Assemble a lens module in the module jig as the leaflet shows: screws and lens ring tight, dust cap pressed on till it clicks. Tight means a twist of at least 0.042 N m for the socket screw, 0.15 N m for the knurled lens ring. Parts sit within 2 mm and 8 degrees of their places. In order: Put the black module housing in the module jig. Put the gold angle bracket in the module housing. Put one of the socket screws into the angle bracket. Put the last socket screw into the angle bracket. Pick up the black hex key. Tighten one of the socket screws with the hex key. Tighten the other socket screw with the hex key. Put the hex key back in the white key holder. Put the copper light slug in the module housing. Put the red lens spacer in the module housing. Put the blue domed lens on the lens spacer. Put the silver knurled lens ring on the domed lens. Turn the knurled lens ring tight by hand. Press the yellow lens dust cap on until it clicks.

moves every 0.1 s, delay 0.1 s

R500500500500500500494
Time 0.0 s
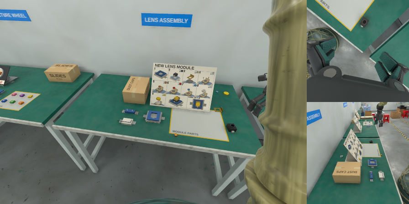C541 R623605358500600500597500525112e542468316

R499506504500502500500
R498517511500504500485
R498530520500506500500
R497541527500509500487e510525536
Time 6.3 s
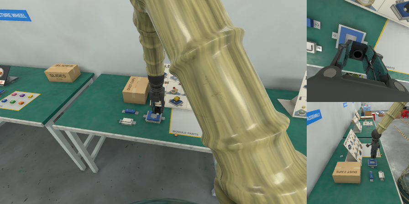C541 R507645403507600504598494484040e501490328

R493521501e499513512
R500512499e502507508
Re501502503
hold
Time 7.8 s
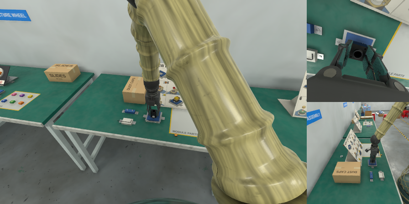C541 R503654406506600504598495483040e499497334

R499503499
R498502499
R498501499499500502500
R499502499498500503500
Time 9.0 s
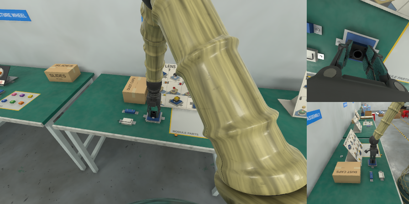C541 R503657406500600500599500483040e507498339

R500500500499500500516
hold
hold
hold
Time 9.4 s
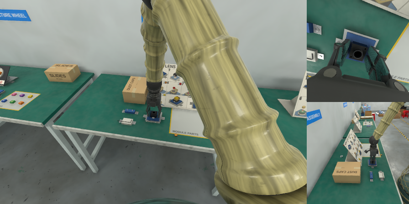C541 R503657406500600500599500483056e507499340

hold
hold
R500486499
R503472499
R517465497
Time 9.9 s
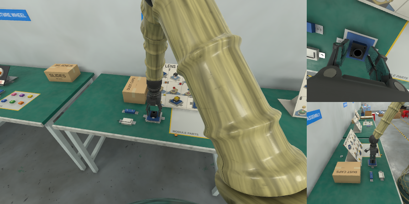C541 R503651405500600500599500483056e508495336

R534467495500499500497
R550480494
R559493493500499500496
R563499492e540491504
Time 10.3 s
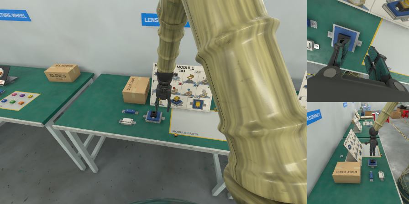C541 R523642403500600500599500485051e522486334

R562499492500499500500e539492504
R562499491e541494504
R563500491500499499497e543495503
R563501491
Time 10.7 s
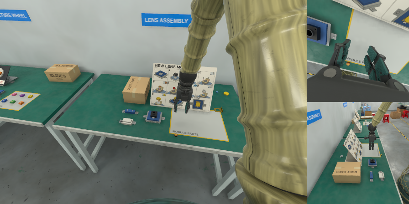C541 R551642399499600500599501486048e542482335

R562500492500499499500
R562499492
R563499492500499499496
R563499492
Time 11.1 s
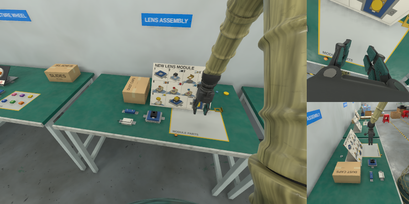C541 R578642396499600500599501487043e562481335

R563500492500499499500
R562500492
R561499495500499499497
R558499509
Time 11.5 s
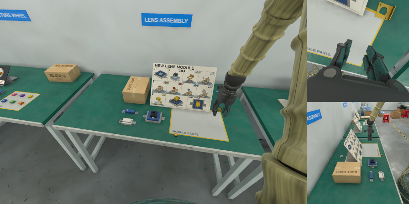C541 R606642392500600500599500489041e582483332

R550500526500499500500
R533501545500498499500
R516503556
R506513553500499499500
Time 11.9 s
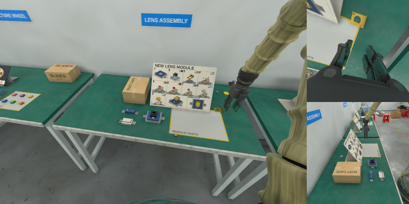C541 R621643409500600500600500491041e590492338

R503524541
R501528523
R499524509
R498512501
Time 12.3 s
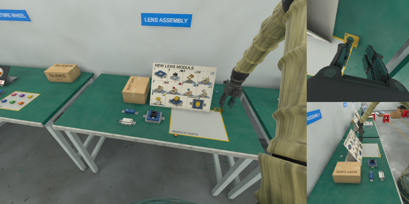C541 R623654420500600499600500491041e591504348

hold
hold
hold
R499500501
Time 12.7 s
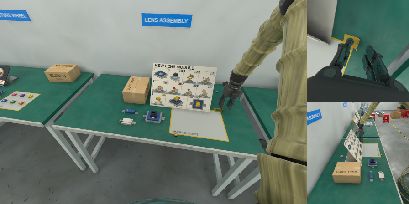C541 R623654421500600500600500491041e592505349

hold
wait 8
R499499499
hold
hold
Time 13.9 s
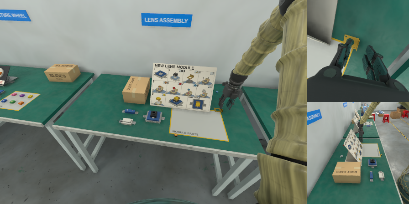C541 R622654421500600500600500491041e592505349

hold
R499506502500500500494
R498513504500500500490
R499515504
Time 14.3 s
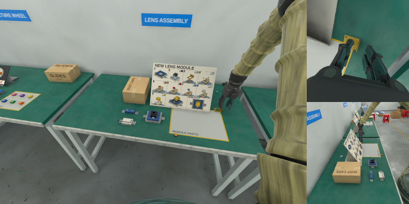C541 R622656421500600500600500491032e592506349

R499512502500500500495
R499508501
R499505500501500500495
R500504500
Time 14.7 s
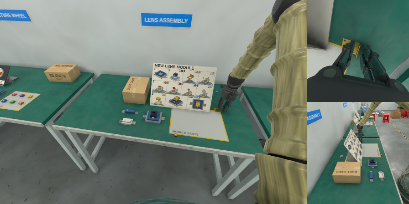C541 R622661422500600500600500491020e592510352

R500502500500500500500
hold
hold
R499499499500500500480
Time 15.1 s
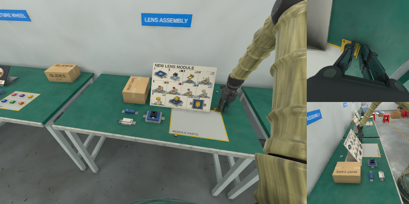C541 R622662422500600500600500491020e593511352

hold
hold
hold
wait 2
R500487500
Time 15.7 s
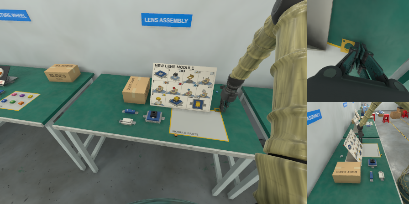C541 R622662422500600500600500491002e593511352

R500473499
R499459493500498500500
R497454484500495500500e492466476
R496464466499490500500e497464471
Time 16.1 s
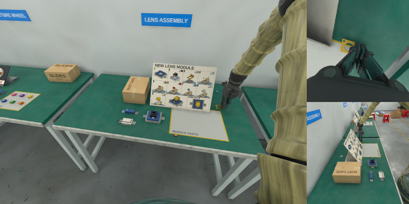C541 R622649420500600501600500494002e591499344

R494480450498486500500e505467468
R489492444498482500500e508472469
R481498447498480500500
R464500465497479501500
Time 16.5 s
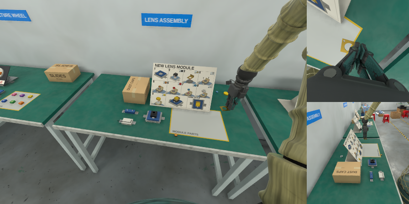C541 R618642400500600499599500516002e593486331

R448499485497479501500
R441499500497480500500
R440499508498482501500
R441499511499483502500
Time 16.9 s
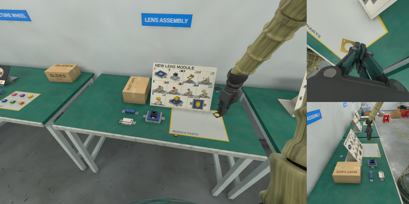C541 R597641395500600496589502545002e583483332

R441499511499483502500
R441499512499483502500
R440499513499483502500
R441499512499483502500
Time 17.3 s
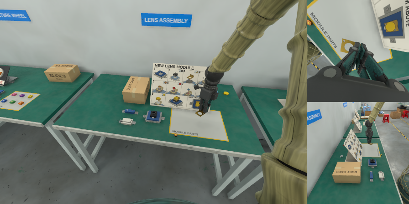C541 R571641400500600494575504566002e572484336

R441499511499483502500
R441498512499483503500
R441499511499483503500
R441499512500483502500
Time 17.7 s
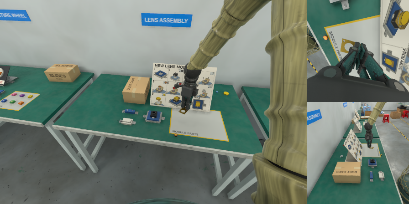C541 R545640405499600492555507583002e563487341

R441499512500483502500
R441499512499484503500
R443500511499484503500
R448507510499485502500
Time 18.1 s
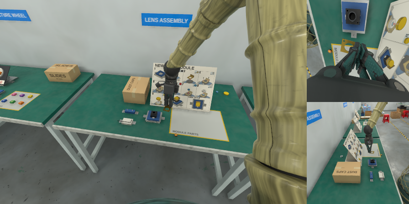C541 R522640410499600490535509593002e555491344

R455514509500487502500
R473519505500492502500
R492519502
R501512500
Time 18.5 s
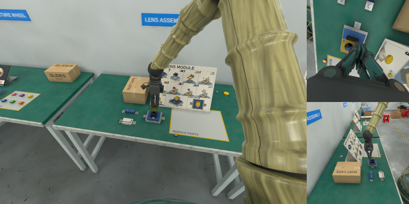C541 R504647413499599489516511598002e546500352

hold
hold
hold
hold
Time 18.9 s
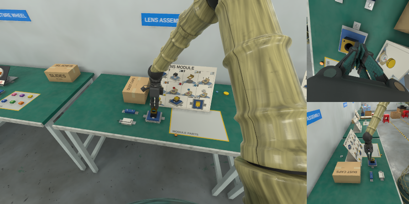C541 R504648413498599489516511598002e546500352

hold
hold
hold
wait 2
R501502500
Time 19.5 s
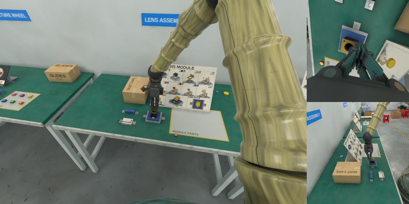C541 R504649413498599489516511598002e546500352

R501503500500501500500
R501504500
R500503500
R500502499
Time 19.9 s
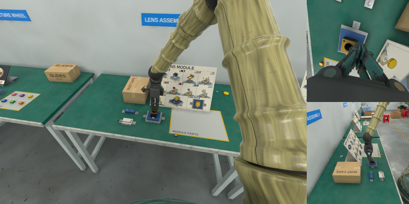C541 R504650413498599489517511598002e546501353

R499501498
R499501497502500500500
R500501498504500499500
R500500499507500498500
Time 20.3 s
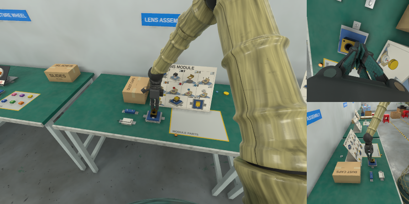C541 R504651413498600492517508598002e544500352

R500500498508500498500
R499501498506500499500
hold
hold
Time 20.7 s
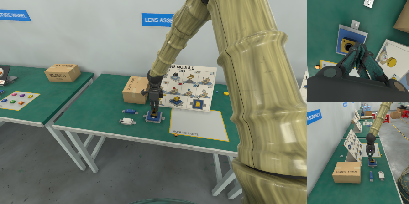C541 R504651412500600500517500599002e539497349

hold
hold
R500500500500500500510
R500500500500500500508
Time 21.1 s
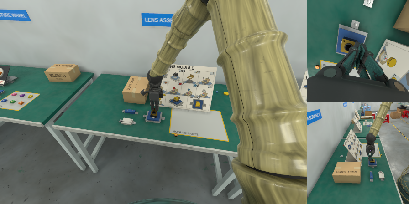C541 R504651412500600500517500599010e540497349

hold
hold
hold
hold
R498489500500497500500
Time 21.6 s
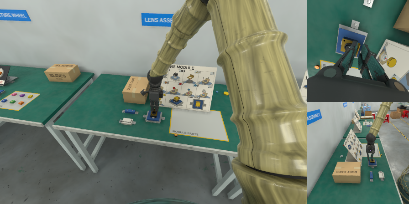C541 R504651412500600500517500599014e539497349

R493479499500492500504
R482481498500479500500
R471490498500466500503
R465497499500459500500
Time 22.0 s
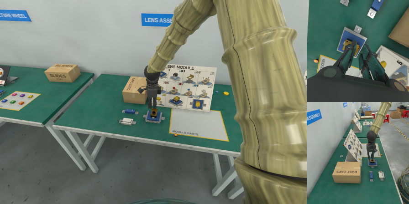C541 R497644412500600500486500599021e542495348

R463499498500457500503
R463500497500457500500
R463500497500457500503e500516512
R463501497500457500500e499517513
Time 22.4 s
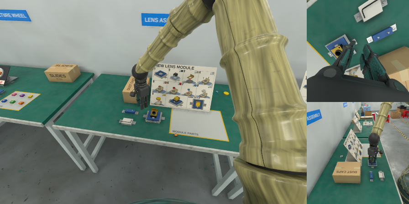C541 R481644411501600500429500570027e543502353

R464502498500458501503e499519514
R469511498500463501500
R475521498500470501500
R485524499500482500500
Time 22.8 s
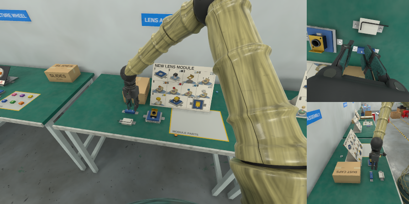C541 R468648410500600500403500526030e542509358

R494520500
R499511499
R501503499
hold
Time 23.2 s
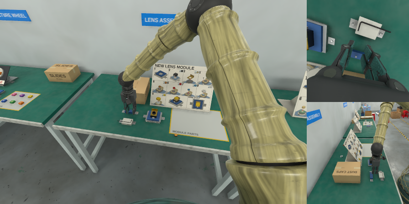C541 R465655410501600500401500516030e539515361

hold
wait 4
R499503502500500500497
R499507505
R499508505500501500496
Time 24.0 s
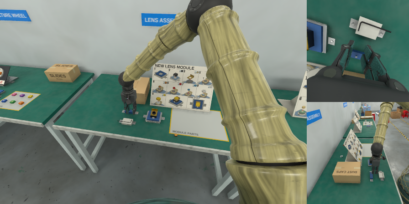C541 R465656411500600500401500516027e538517362

R499506503500501501494
R499503501
R499502501500500500500
hold
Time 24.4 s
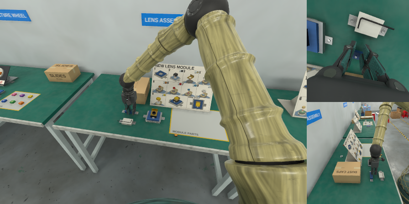C541 R465658412500600500401500517021e538518363

R500501500
R500500499500500500497
R500500499
R500500500500500500482
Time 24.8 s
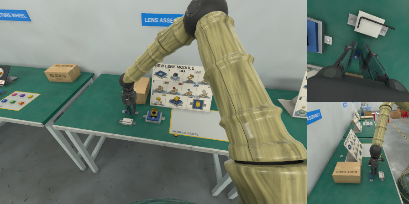C541 R465659412500600500401500517018e538519363

hold
R500500500
hold
hold
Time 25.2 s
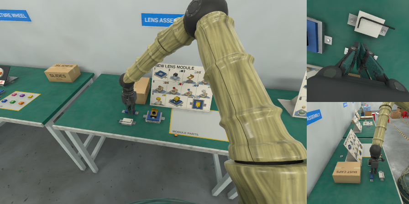C541 R465659412500600500401500517005e538519363

hold
R500487500
R502474498
R516467492
R531469485
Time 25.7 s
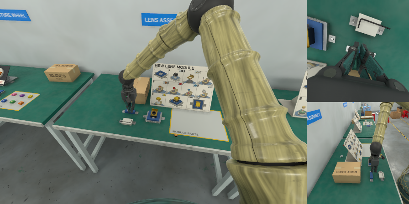C541 R468650411500600500401500517005e542512360

R545479480
R553493477
R553502476
R548505478
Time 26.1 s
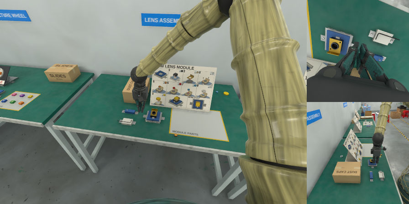C541 R489645401499600500401499517005e559501353

R531511485
R514515494
R503512499
hold
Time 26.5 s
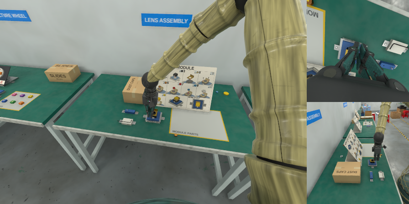C541 R498650397500600500401500517005e563501352

hold
hold
hold
hold
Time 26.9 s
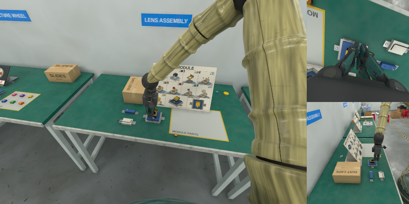C541 R498650397500600500401500517005e563501353

hold
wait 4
R500500499
R500502499
R499503500
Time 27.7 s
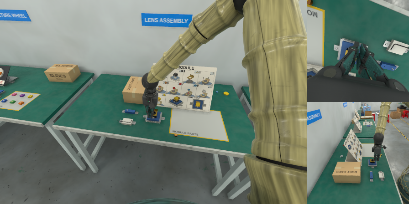C541 R498650397500600500401500517005e562501353

R499502500
R500501499
R500501499
R500501500
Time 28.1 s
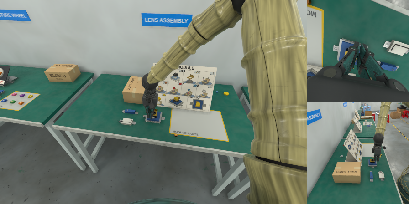C541 R498651397500600500401500517005e562502353

R500502500
R500502500
hold
R499501500
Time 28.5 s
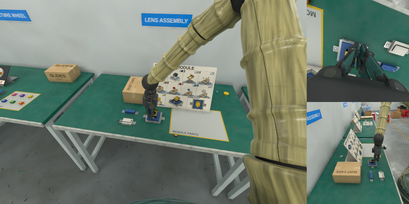C541 R498652397500600500401500517005e562502354

hold
hold
hold
R500499499500500500510
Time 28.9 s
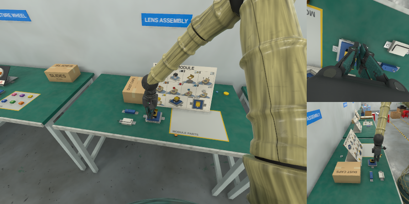C541 R497652397500600500401500517005e561502354

R500499499500500500508
R500500500
hold
hold
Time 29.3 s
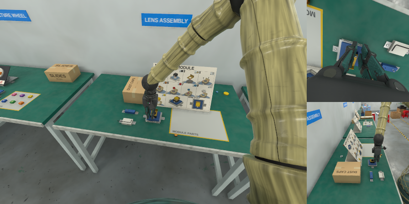C541 R497652397500600500401500517014e562502354

hold
R498489500
R493479502500500500504
R477480508
R461488515500500500505
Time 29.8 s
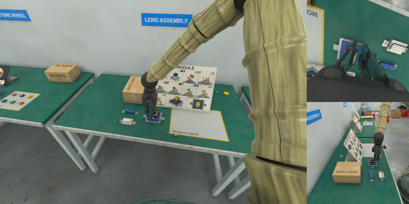C541 R495647398500600500401500517018e561500352

R450496520
R447500521500500500505
R447500520
R449502519
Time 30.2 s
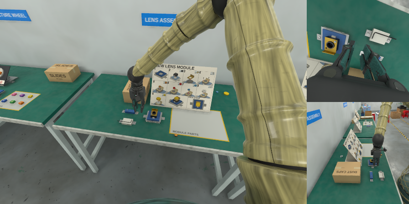C541 R474645407500600499401500517028e545507357

R456512517
R466522514
R482523507
R495519502501500500503e494514506
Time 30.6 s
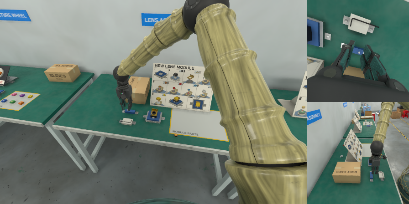C541 R457651413500600499401500517028e533518361

R501511500e500508504
Re501502501
hold
hold
